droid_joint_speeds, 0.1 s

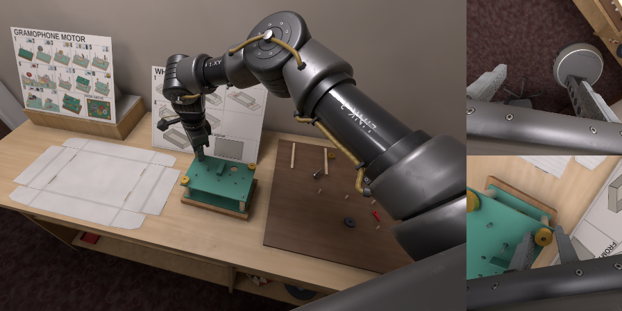R joints 100 -5 -129 60 -58 28 -118, 623 -57 113, -1 0 -100, 99 13 -1, 33. L joints 4 123 4 139 -68 27 145, 295 459 311, 0 0 -100, 0 -100 0, 110. Torso joints 754. Base. Head -17 48. Camera 125 -23 648, 64 -19 -75, -29 -96 0

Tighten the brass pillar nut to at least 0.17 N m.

[0.00, -0.01, -0.01, -0.01, 0.00, 0.01, 0.00, 0.70, 0.00, 0.00, -0.01, -0.01, 0.00, 0.00, -0.01, 0.00, 0.000, 0.000, 0.000, 0.00, 0.00, 0.00]
